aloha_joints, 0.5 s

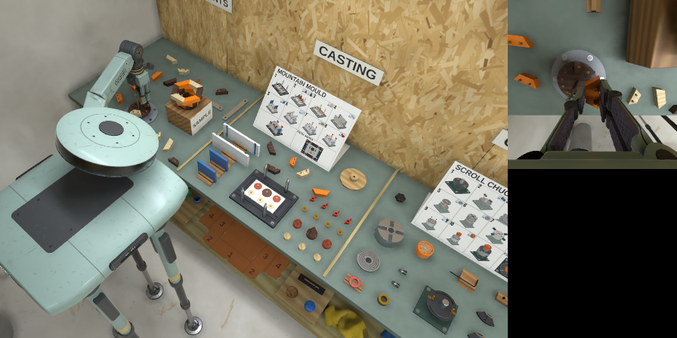R joints -96 109 81 76 73 102 16, 555 469 131, 0 1 -100, 0 -100 -1, 22. Torso joints 606. Base. Camera -159 -649 1318, 49 33 -81, 62 -78 5
[-1.669, 1.907, 1.418, 1.334, 1.277, 1.784, 0.279, 0.18, 0.606, 0.000, 0.000, 0.000]

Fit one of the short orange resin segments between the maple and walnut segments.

[-1.712, 1.858, 1.443, 1.416, 1.302, 1.735, 0.258, 0.10, 0.606, 0.000, 0.000, 0.000]
